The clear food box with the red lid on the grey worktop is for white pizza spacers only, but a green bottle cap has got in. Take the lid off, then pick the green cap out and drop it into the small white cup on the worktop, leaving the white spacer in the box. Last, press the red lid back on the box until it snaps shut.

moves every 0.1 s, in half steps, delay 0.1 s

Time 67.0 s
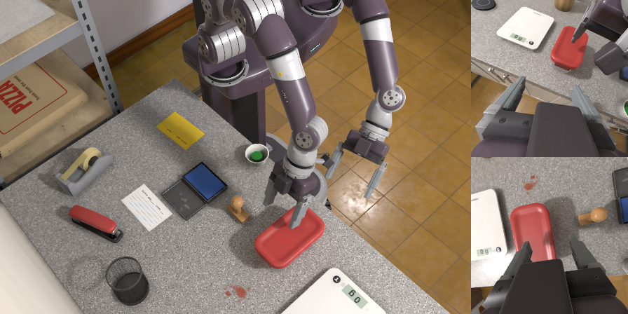C554 R512781413472591468434507575077e501682476 L551780429457564437417500557093e562706523

hold
R488508493
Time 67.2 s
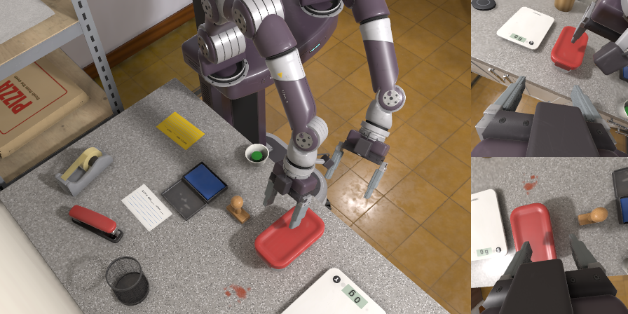C554 R512781413472591468434507575077e501682476 L551780429457564437417500556093e562706523

R476520485
R478526485
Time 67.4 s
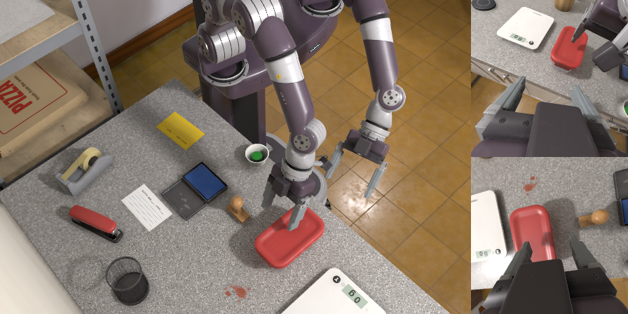C554 R509783411472591468435507575077e500684474 L551780429457564437417500556093e562706523

R483526490
R491522498e504510483 Le500504500
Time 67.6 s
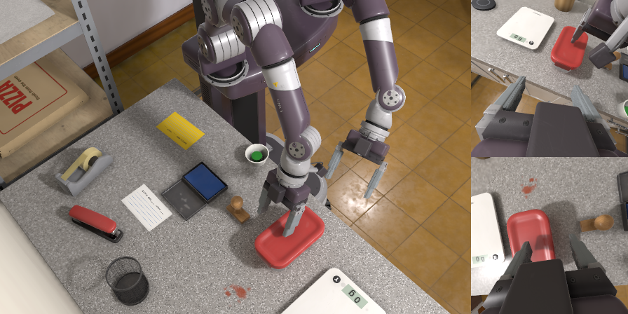C554 R508786410472591468435507575077e500685473 L551780429457564437417500556093e562706523

R499516502
R501520504
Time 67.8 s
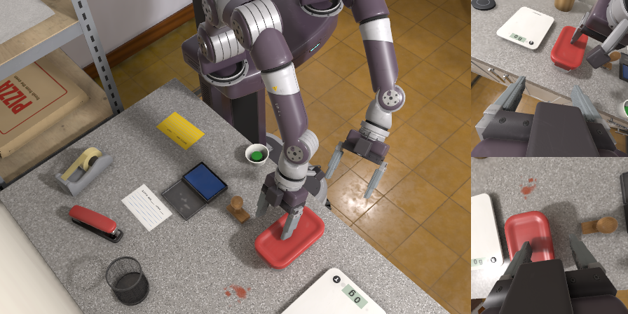C554 R507787409473590467435508575077e501685471 L551779429457564437418500557093e562706523

R499526504
hold
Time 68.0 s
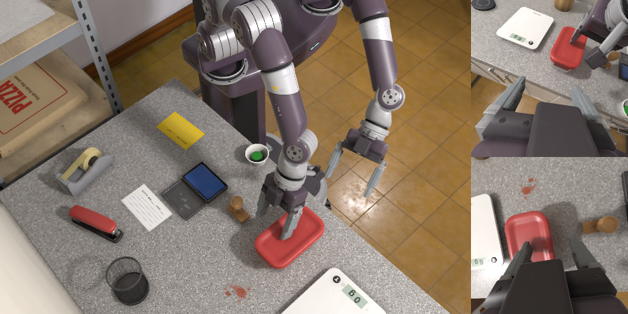C554 R507788409473590465435510575077e501686470 L551779430457564437418500557093e562706523

R499522504505500503500
R499508504
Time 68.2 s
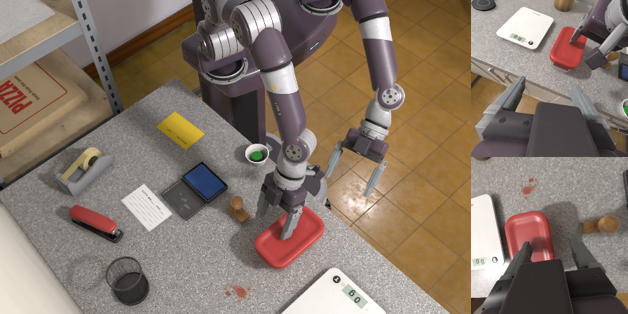C554 R507788409474590465435511575077e500686471 L551780430457564437418500557093e562706523

R501492504
R508478508
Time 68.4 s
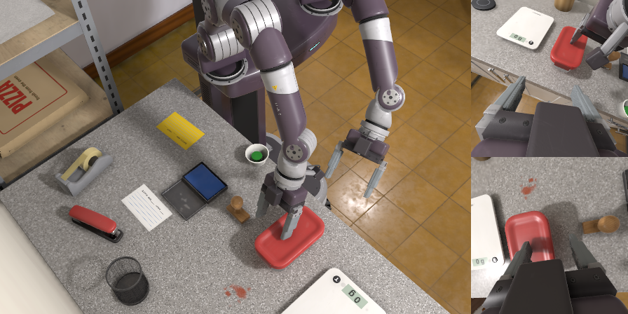C554 R507787409473590466435510575077e500686471 L551780429457564437417500556093e562706523

R516466517
R518466524
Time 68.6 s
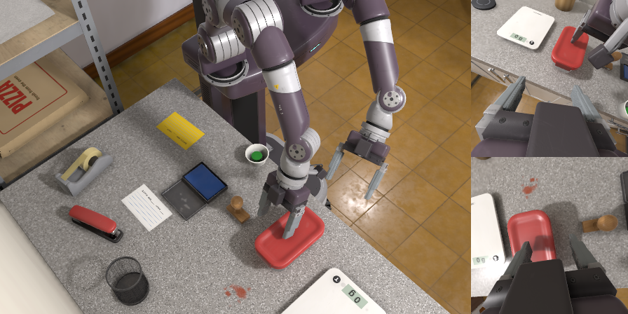C554 R509784410473590467435508575077e501683473 L551780429457564437417500556093e562706523

R518474522 L500496506
R514486513
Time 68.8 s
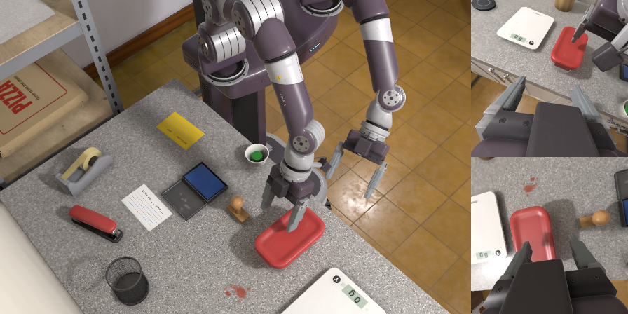C554 R510782412472590467435508575077e501682474 L551780429457564437418500557093e562706523

hold
hold
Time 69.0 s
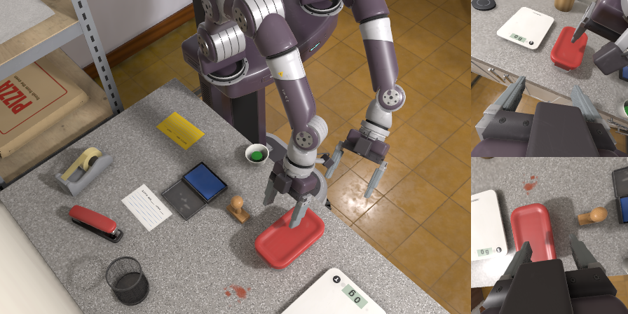C554 R512781413472590467435508575077e502681475 L551780429457564437418500557093e562706523

hold
R498468509500500500517
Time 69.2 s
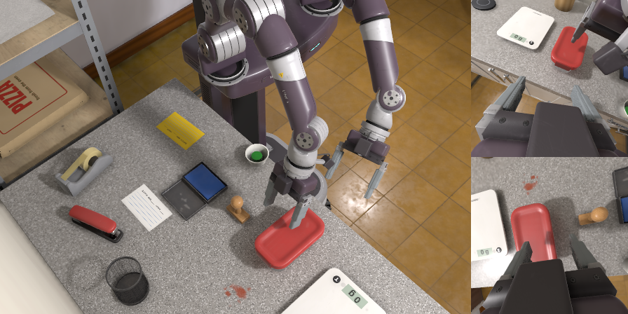C554 R512781413472590467435507575077e502681475 L551780429457564437418500557093e562706523

R494440518
R486432545
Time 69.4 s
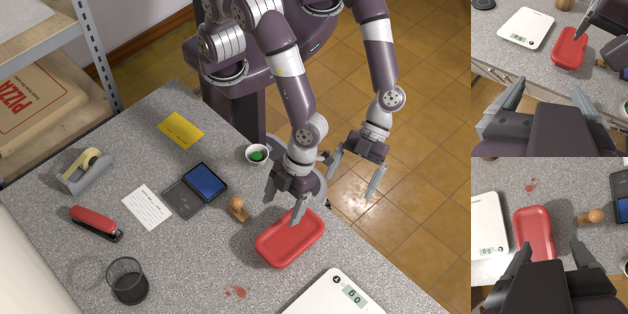C554 R511776414472590467435507575077e501680477 L551780429457564437418500557093e562706523

R476436570
R472444587
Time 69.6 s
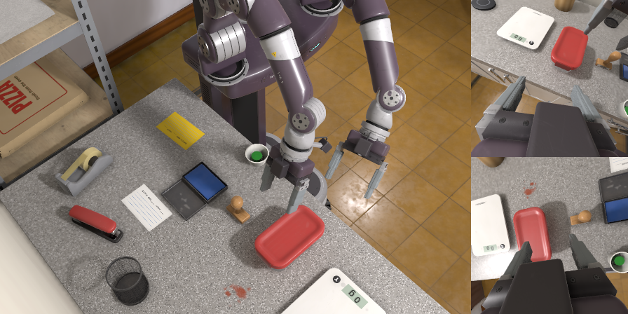C554 R509769419473590467435508575077e498675482 L551780429457564437418500557093e562706523

R471454592
R474466577
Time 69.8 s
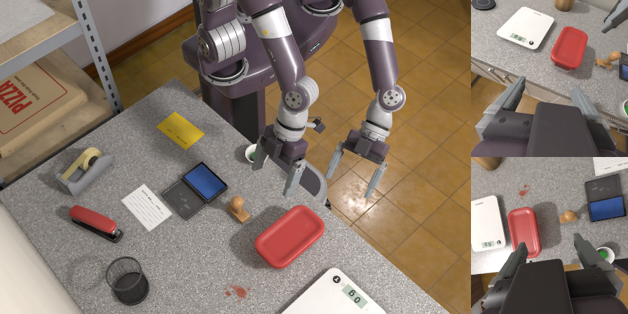C554 R506764429473590467434508575094e494669491 L551780429457564437418500557093e562706523

R481476556502500501500
R489486532
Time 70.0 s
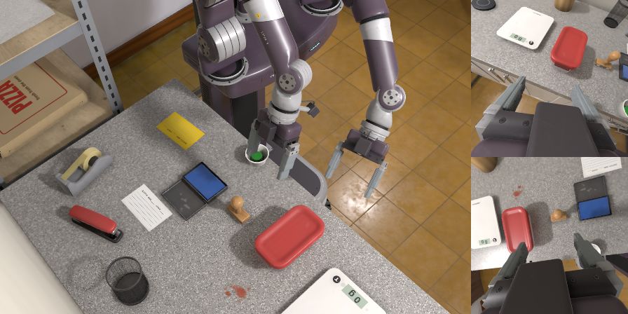C554 R503760438473590467434508575094e488665502 L551780429457564437418500557093e562706523

hold
hold
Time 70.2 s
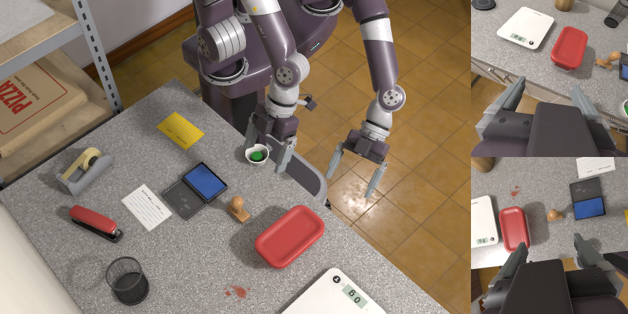C554 R502759439472590467434507575094e487665502 L551780429457564437418500557093e562706523

hold
R499498504
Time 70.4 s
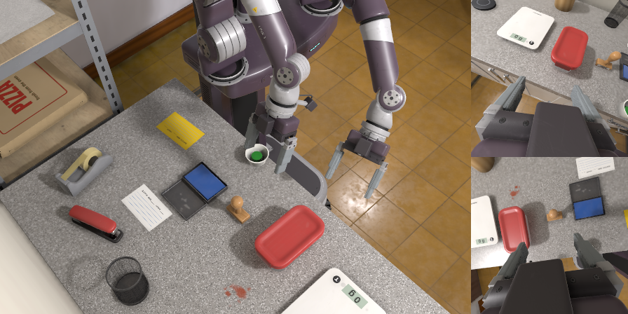C554 R502760439472590468434507575094e487665502 L551780429457564437417500557093e562706523

hold
hold
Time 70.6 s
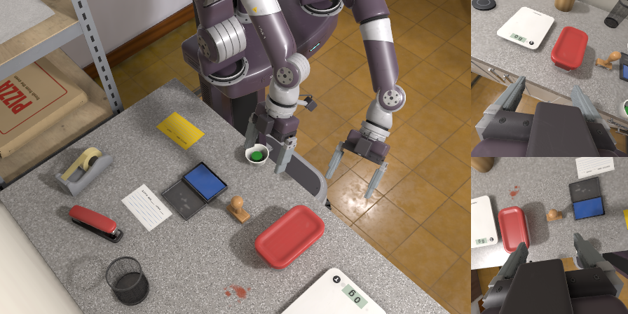C554 R502760439472590468434507575094e487665502 L551780429457564437417500557093e562706523

hold
hold
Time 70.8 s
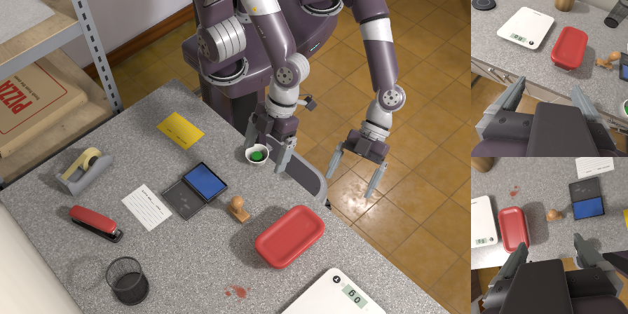C554 R502760439472590468434507575094e487665502 L551780429457564437417500557093e562706523

hold
hold
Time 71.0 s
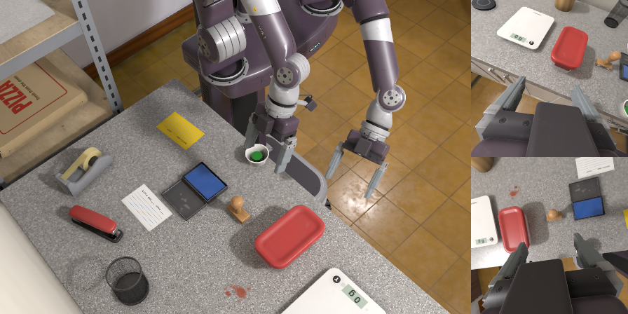C554 R502760439472590468434507575094e487665502 L551780429457564437417500556093e562706523

hold
hold
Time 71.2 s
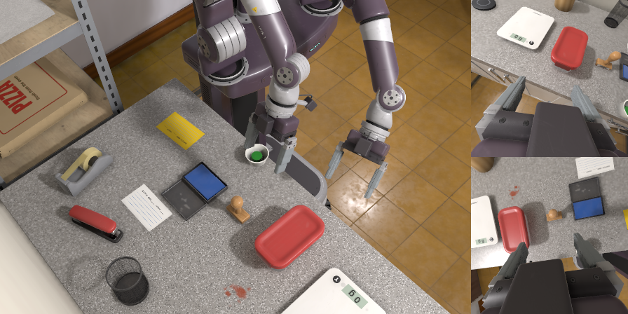C554 R502760439472590468434507575094e487665502 L551780429457564437417500556093e562706523

hold
hold
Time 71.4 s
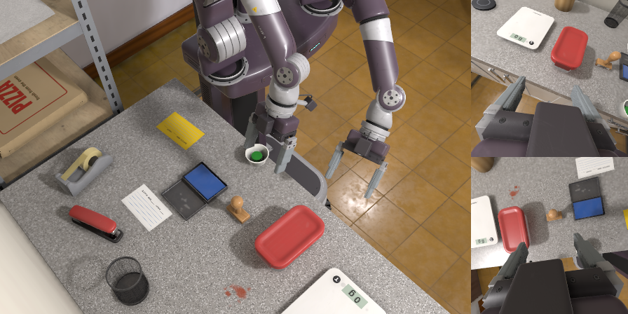C554 R502760439472590468434507575094e487665502 L551780429457564437417500556093e562706523

done
